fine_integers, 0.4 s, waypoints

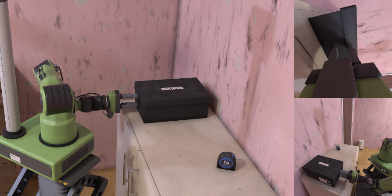R 494 -43 853, 71 -71 0, 0 0 100, 34. Camera -986 -923 1799, 77 42 -48, 51 -86 5
49390,-4287,85327,14797,6163,6117,3444

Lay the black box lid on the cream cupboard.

50011,-4922,88493,15974,6565,5779,5240
